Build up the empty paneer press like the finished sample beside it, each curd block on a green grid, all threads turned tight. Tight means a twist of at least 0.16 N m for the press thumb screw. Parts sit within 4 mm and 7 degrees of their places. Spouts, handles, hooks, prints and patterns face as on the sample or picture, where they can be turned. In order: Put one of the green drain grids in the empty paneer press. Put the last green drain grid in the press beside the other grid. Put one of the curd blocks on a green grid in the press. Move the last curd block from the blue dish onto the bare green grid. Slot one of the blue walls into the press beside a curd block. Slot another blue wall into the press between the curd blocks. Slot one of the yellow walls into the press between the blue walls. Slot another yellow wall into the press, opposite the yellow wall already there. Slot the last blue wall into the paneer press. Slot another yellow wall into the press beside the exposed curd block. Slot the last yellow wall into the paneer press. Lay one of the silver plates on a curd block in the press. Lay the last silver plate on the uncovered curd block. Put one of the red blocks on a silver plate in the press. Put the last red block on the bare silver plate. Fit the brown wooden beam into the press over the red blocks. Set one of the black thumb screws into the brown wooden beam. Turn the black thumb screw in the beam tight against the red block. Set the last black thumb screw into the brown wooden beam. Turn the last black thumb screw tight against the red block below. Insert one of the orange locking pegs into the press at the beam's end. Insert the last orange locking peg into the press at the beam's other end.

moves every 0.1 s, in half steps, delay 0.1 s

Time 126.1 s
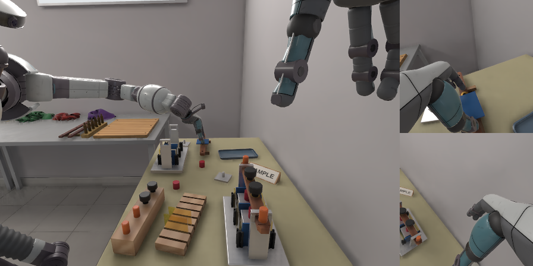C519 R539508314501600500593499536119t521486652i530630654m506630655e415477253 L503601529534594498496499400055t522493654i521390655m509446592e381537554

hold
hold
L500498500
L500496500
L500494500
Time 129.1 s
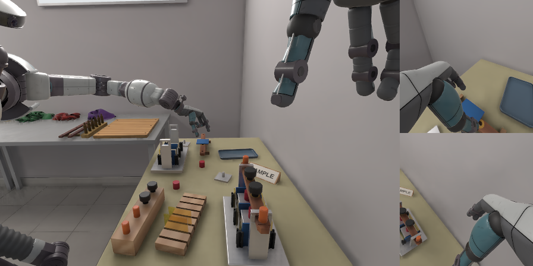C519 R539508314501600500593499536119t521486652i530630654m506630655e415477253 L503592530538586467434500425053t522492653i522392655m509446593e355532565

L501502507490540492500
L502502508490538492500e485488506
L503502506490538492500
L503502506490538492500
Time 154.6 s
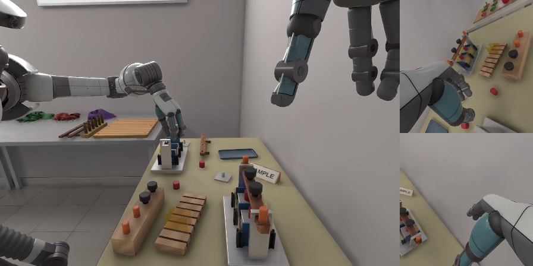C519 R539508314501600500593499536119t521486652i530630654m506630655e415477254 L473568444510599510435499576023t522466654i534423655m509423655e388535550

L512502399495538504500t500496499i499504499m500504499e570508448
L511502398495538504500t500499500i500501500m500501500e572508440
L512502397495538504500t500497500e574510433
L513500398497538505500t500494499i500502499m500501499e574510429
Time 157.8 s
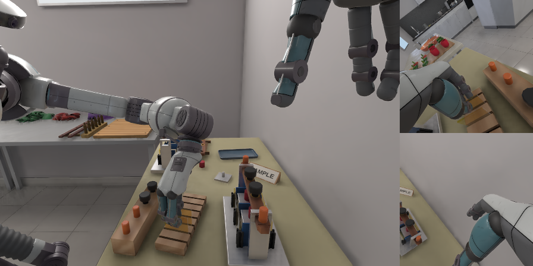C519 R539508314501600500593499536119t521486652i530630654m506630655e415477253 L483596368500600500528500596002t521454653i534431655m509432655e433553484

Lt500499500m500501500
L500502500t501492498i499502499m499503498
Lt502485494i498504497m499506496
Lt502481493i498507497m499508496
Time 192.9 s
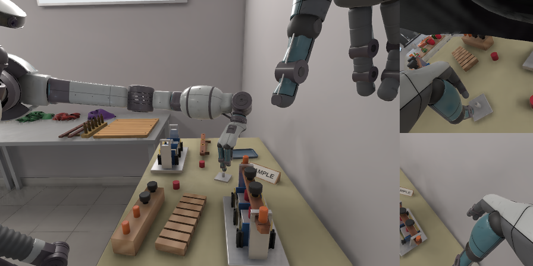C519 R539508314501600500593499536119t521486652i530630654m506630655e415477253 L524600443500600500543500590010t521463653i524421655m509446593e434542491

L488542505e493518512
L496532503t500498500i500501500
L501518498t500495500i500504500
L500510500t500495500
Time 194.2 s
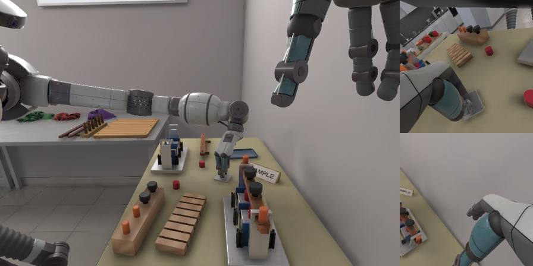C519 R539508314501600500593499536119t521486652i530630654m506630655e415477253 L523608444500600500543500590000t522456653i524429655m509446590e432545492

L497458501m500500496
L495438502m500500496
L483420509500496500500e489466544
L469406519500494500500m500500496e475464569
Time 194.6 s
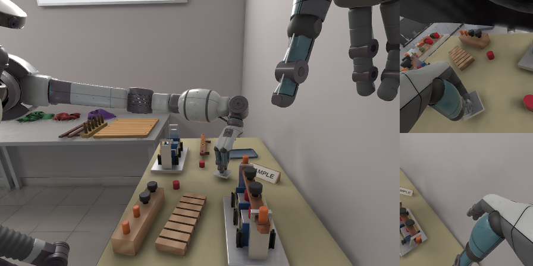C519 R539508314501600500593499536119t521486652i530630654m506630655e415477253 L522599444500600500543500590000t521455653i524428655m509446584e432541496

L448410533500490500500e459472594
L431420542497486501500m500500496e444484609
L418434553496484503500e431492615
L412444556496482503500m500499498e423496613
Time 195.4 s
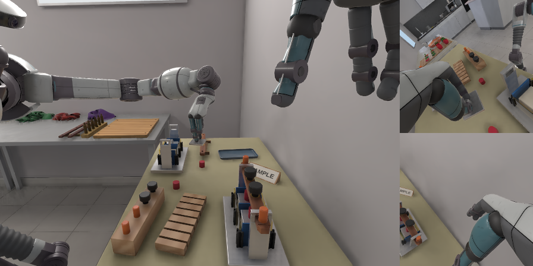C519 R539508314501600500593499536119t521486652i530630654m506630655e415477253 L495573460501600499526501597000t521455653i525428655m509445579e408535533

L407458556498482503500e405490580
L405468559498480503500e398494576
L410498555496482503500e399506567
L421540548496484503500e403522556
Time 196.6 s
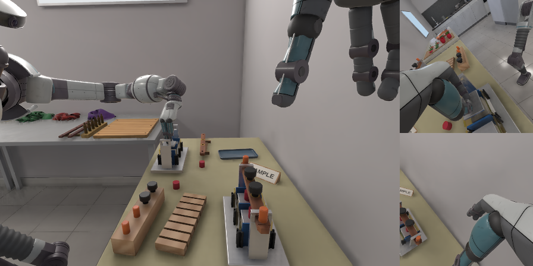C519 R539508314501600500593499536119t521486652i530630654m506630655e415477253 L464583478500600497505503600000t521455653i525428654m509445579e372542557

hold
L502510501
L501520503
L499530502498500499500
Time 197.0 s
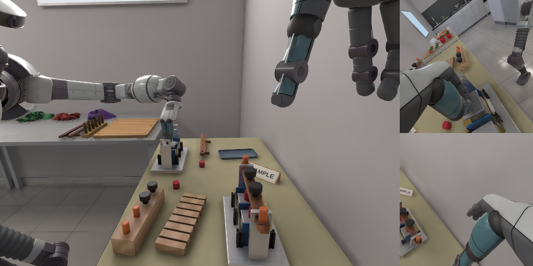C519 R539508314501600500593499536119t521486652i530630654m506630655e415477253 L464585478500600497505503600000t521455653i525428654m509445579e372542557

L499532502t502490497
L499528502
L500520500t502492498i501508498
L501510498t500497499i500503499
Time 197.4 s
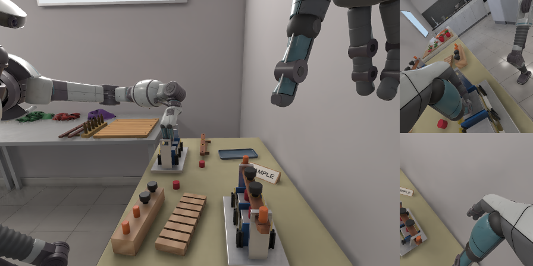C519 R539508314501600500593499536119t521486652i530630654m506630655e415477253 L464591479501600496505504600000t522455653i524428655m509445579e371546557

L501504498t499500500i500499500
Lt499501500
Lt500501500
Lt500501500i500500499
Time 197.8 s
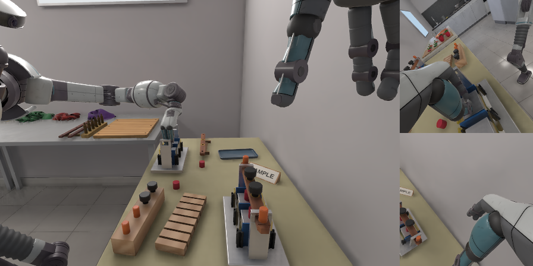C519 R539508314501600500593499536119t521486652i530630654m506630655e415477253 L464591479501600496505504600001t521457653i524426655m509445579e371546557

Lt501503500i500498500
Lt500503500
L500494500m500500501
L500480500i500498500m500500502
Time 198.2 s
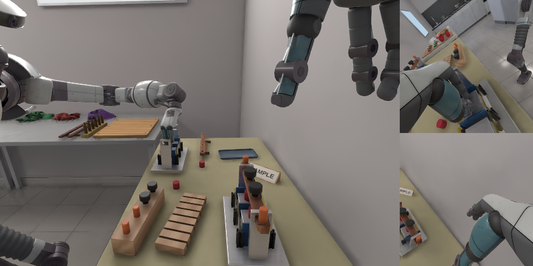C519 R539508314501600500593499536119t521486652i530630654m506630655e415477253 L464591479501600496505504600005t521460653i524425655m509445579e371546557

L500456500500498500500t500503500i499496500m500501509e504476505
L501430498t500507500i498493500m500501506e506464506
L503412486500492500500t500510500i498491500m500503506e512460502
L510402466502482501500t500508500i499492500m500502505e516458500
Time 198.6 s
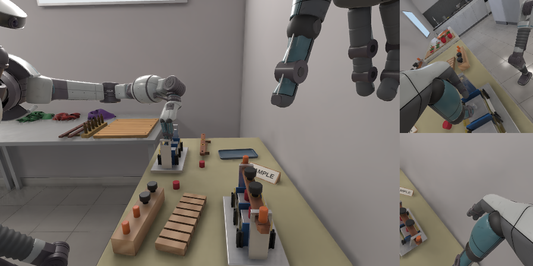C519 R539508314501600500593499536119t521486652i530630654m506630655e415477254 L465581478501600496503504600012t521465653i523419655m509446586e372542558

L515418449502472501500m500501504e520462497
L519442437502464501500e522470494
L522470432500460500500m500499502e520480493
L521488429500460500500e521486491
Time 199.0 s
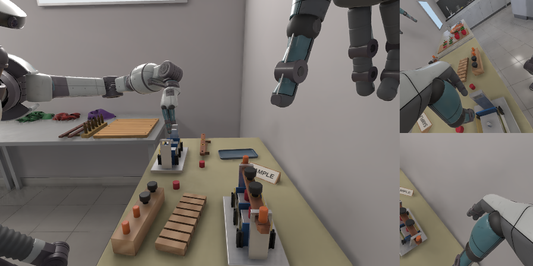C519 R539508314501600500593499536119t521486652i530630654m506630655e415477253 L468566466501600498479502598020t521471653i522413655m509447591e377533557

L521502429500460500500m500499502e525488489
L521508429500460500500m500499502e526490487
L521516429501458498500e530492483
L522520428501458498500e534494480
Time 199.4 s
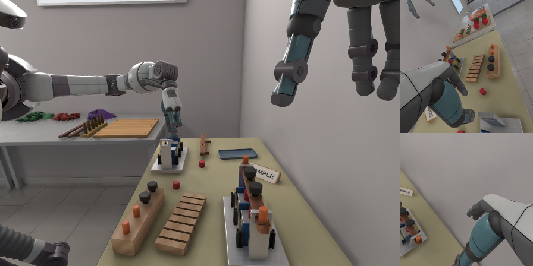C519 R539507314501600500593499536119t521486652i530630654m506630655e415477254 L473567452500600499453501588021t521471653i522413655m509446593e383531554

L522532428500458500500e538498477
L524542429500460500500
L521562434501462498500
L519586442501466498500
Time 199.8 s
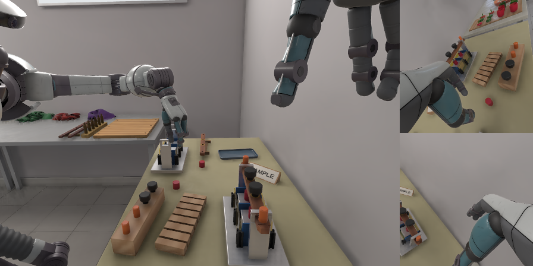C519 R539508314501600500593499536119t521486652i530630654m506630655e415477254 L477573440500600500433500574021t521471653i522413655m509446593e390530550

L513600457500474500500
L507598474500486500500e512550482
L503582490499494497500e500538491
L501560498e495530497
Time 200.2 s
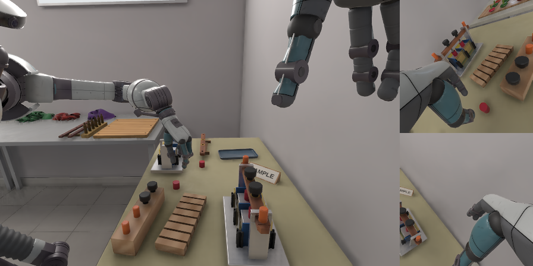C519 R539508314501600500593499536119t521486652i530630654m506630655e415477253 L480593432499600500422500563021t521471653i523413655m509446593e396540544

L499536502e494522499
L499516502
hold
hold
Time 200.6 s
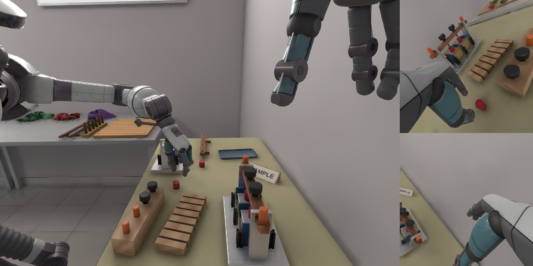C519 R539507314501600500593499536119t521486652i530630654m506630655e415477253 L480598432500600500422500562021t521471653i523413655m509446593e395543543

hold
L495510493
L489522487
L485536482
L486542483
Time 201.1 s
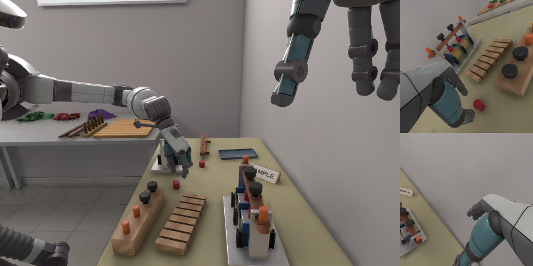C519 R539508314501600500593499536119t521486652i530630654m506630655e415477253 L479600431500600500422500562021t521471653i523413655m509446593e395545543

L491542488
L496532495t500499500i500502500
L500520500t500496500i500505500
L500510500
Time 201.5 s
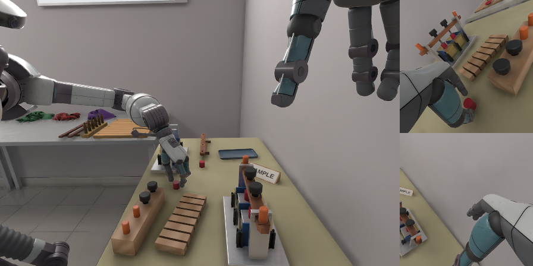C519 R539508314501600500593499536119t521486652i530630654m506630655e415477253 L477608428500600500422500562020t521470653i523413655m509446593e394550542

L500504500t500496500i500505500
L500502500t500497500i501505500
Lt500497500i501505500
Lt500497500i501505500
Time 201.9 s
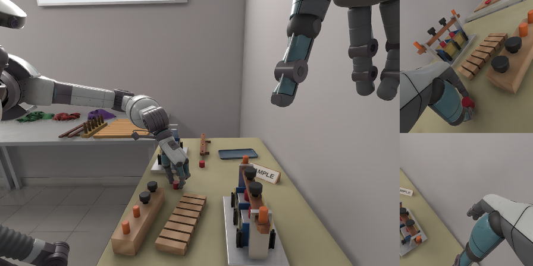C519 R539508314501600500593499536119t521486652i530630654m506630655e415477253 L477609428500600500422500563012t521466653i523420655m509446593e394551542

Lt500496500i500505500
Lt500499499i500502499
Lt501494498i501507497m500500497
Lt501488497i502512496m500501496
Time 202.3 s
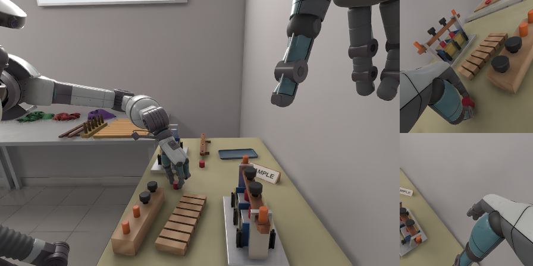C519 R539508314501600500593499536119t521486652i530630654m506630655e415477253 L477609428500600500422500562010t521465653i523423655m509446593e394551542

Lt501487497i502513497m500501496
Li502512497m500500496
Lm500500496
Lt501487497m500500496
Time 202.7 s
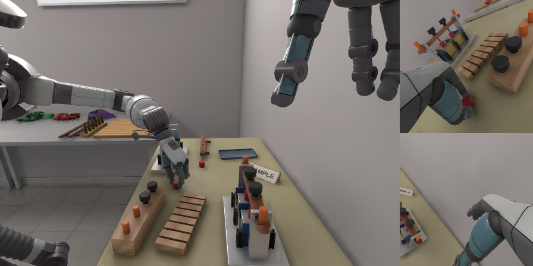C519 R539508314501600500593499536119t521486652i530630654m506630655e415477253 L477609428500600500422500562008t522463653i524424655m509446588e394551542

Lm500500496
hold
L500498500i502513496m500500496
L500488500
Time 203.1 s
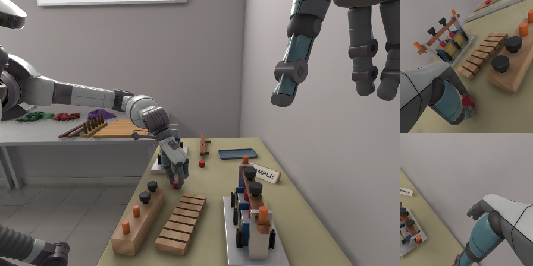C519 R539508314501600500593499536119t521486652i530630654m506630655e415477253 L477609428500600500422500562008t522463653i524424655m509446583e394551542

L500474500
L500454500m500499498e507468504
L499438502
L499418506
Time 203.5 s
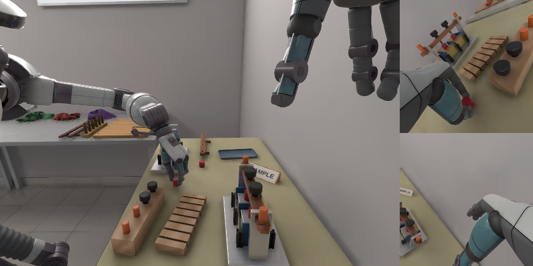C519 R539508314501600500593499536119t521486652i530630654m506630655e415477253 L477602428501600500422501562008t522463653i524424655m509446580e395546542

L497406514m500499499
L493400528e491438520
L489406544
L487414561
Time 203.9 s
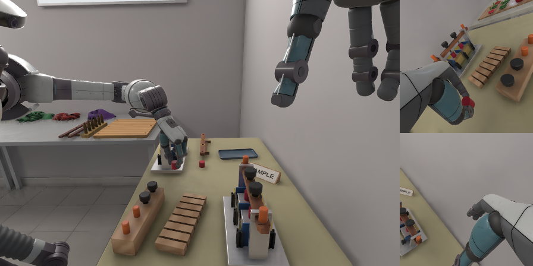C519 R539508314501600500593499536119t521486652i530630654m506630655e415477253 L476584432501600500422501563009t522463653i524424655m509445579e393535547

L482424574
L479438587
L478450593500500500500e427472544
L481458597e419476547
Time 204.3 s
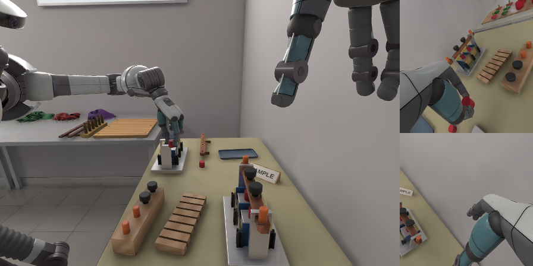C519 R539508314501600500593499537119t521486652i530630654m506630655e415477253 L472571445501600500422501563009t522463653i524424655m509445579e384530553

L480462598e419480542
L477478599499500502500e417490538
L477500599e413500536
L481538583500500500500e426518525
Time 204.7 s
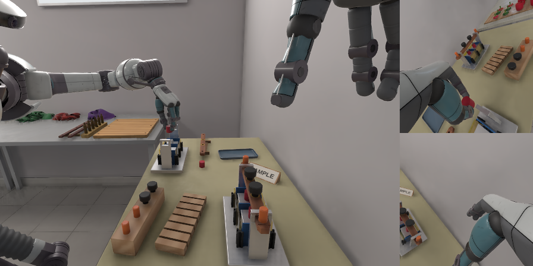C519 R539508314501600500593499536119t521486652i530630654m506630655e415477253 L467563467501600499422502563009t522463653i524424655m509445579e363526563

L487570561500500500500e442528518
L493582533e466530508
L498576515e482528504
L501558503e493522501
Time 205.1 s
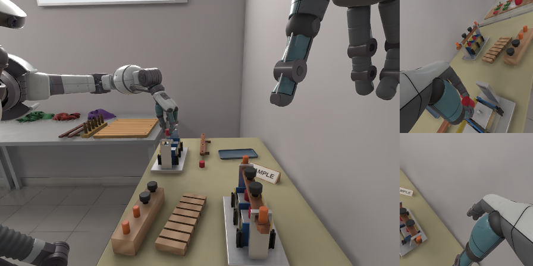C519 R539508314501600500593499536119t521486652i530630654m506630655e415477253 L464576478502600499422502563009t522463653i524424655m509445579e355532565

L500540500
L498518499
L498506499
hold
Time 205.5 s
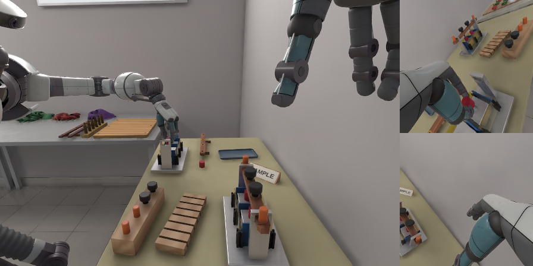C519 R539508314501600500593499536119t521486652i530630654m506630655e415477253 L464583479502600499422502563009t522463653i524424655m509445579e354534565

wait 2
L500504500
L500508500
L500512500498500499500
L500512500
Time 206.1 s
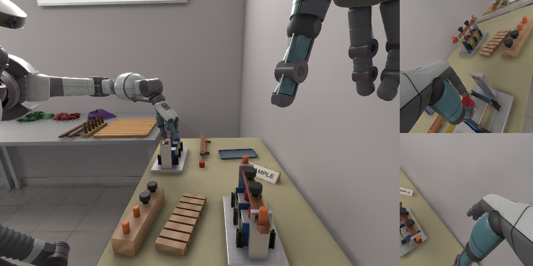C519 R539508314501600500593499536119t521486652i530630654m506630655e415477253 L464584478502600499422502563009t522463653i524424655m509445579e354534565

L499514502
L500512500
L500512500
L500510500
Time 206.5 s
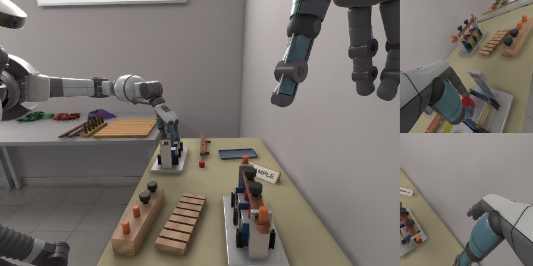C519 R539508314501600500593499536119t521486652i530630654m506630655e415477253 L464587478502600498422503563009t522463653i524424655m509445579e354536565

L500512500
L500512500
L500512500
L500512500t500490498i501510497
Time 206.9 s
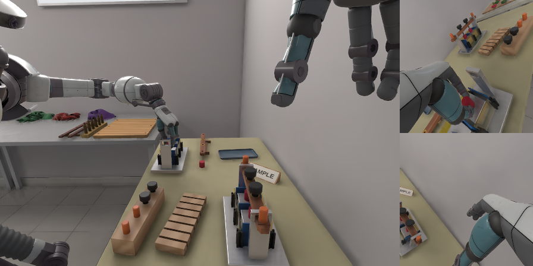C519 R539508314501600500593499536119t521486652i530630654m506630655e415477253 L464589478502600498422503563009t522463653i524424655m509445579e354536565

L500508500t500496499i500504499
L500506500t501500500i500499500
Lt500501500
hold
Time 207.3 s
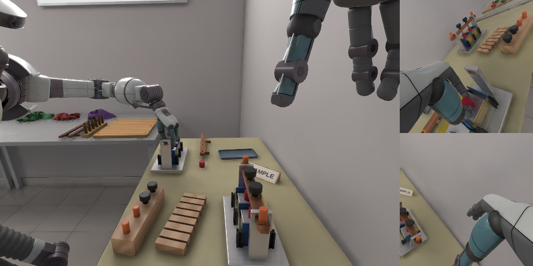C519 R539508314501600500593499536119t521486652i530630654m506630655e415477253 L464591479502600498422503563011t522464653i524422655m509445579e353537565

Lt500501500i500499500
Lt500503500i500498500
Lt500505500i499495500
Lt500503500m500500501
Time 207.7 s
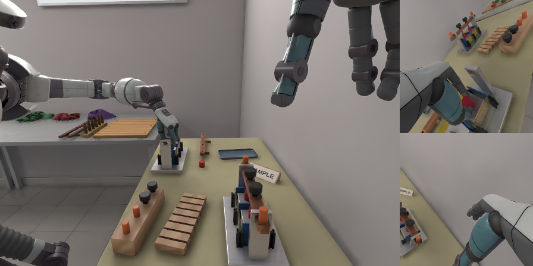C519 R539508314501600500593499536119t521486652i530630654m506630655e415477253 L464591479502600498422503563014t522467653i524421655m509445579e353537565

Li499496500m500501507
L500498500t500499500m500502509
L500488500m500501509
L500474500t500501500i500499500m500502505
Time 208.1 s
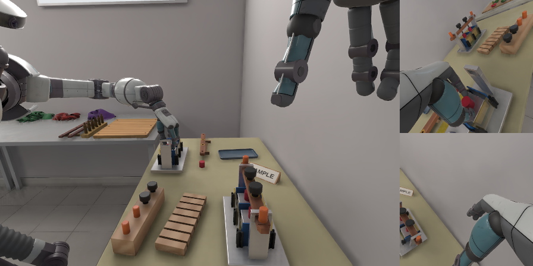C519 R539508314501600500593499536119t521486652i530630654m506630655e415477253 L464591479502600498422503563017t522469653i523416655m509446585e353537565

L510452499500498500500t500503500i500497500m500500503
L523438497502496501500m500500503e524472497
L552450492502488501500e551476487
L581478490502482501500m499499502e570490477
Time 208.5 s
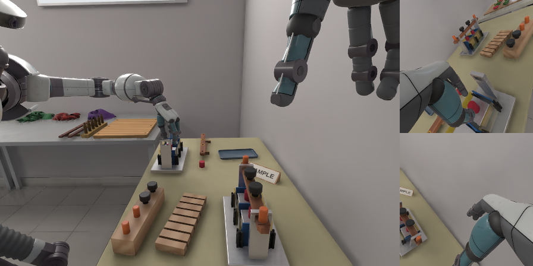C519 R539507314501600500593499536119t521486652i530630654m506630655e415477254 L466582478502600498421503561020t521471653i523413655m509447591e356534565

L600514489501478503500e581506470
L603538491502476501500e582518463
L600552489502476501500e580526460
L597552490501476498500e573524458
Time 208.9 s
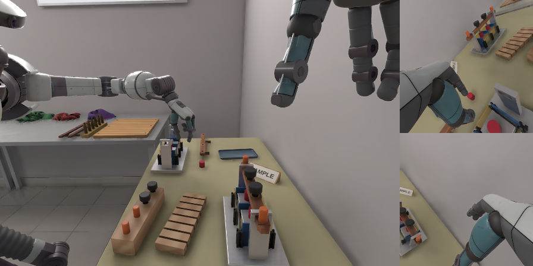C519 R539508314501600500593500536119t521486652i530630654m506630655e415477254 L486584477500600499412500548022t521471653i523413655m508446592e375535557

L583552491501480498500
L566552493501484498500
L540546495501490498500
L520536497
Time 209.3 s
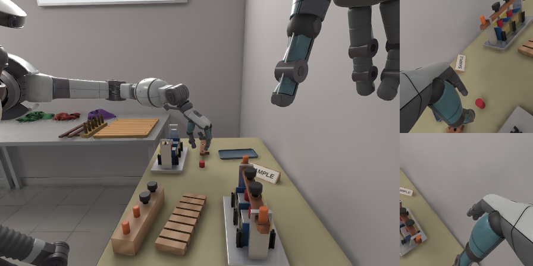C519 R539508314501600500593499536119t521486652i530630654m506630655e415477253 L501592475499600499407500537022t521471653i523413655m508446592e384539552

L504522500
hold
hold
hold
